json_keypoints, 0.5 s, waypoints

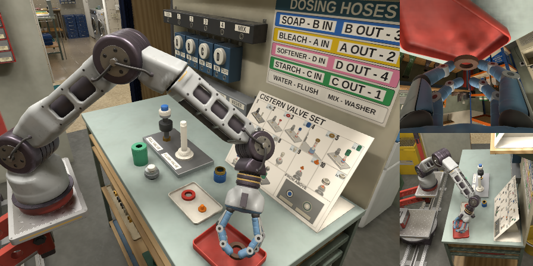R 651 -522 67, -50 -41 -76, 64 -77 -1, 40, tips 18 -28 147, 18 28 146, -18 13 143, -18 -14 144. Camera 350 -830 621, 47 73 -49, 84 -54 0
{"arm": {"points": [711.2, -473.3, 159.2, 632.1, -499.4, 67.8, 670.4, -545.1, 67.1], "thumb": [18.2, -27.8, 146.7], "index": [18.4, 27.9, 146.3], "middle": [-18.4, 12.8, 143.3], "ring": [-18.4, -13.6, 143.6]}}

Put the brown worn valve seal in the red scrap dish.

{"arm": {"points": [718.1, -465.0, 145.2, 643.9, -497.1, 53.7, 672.9, -531.6, 53.4], "thumb": [18.2, -19.5, 144.6], "index": [18.4, 14.6, 143.2], "middle": [-18.4, 12.8, 143.4], "ring": [-18.4, -14.2, 143.6]}}
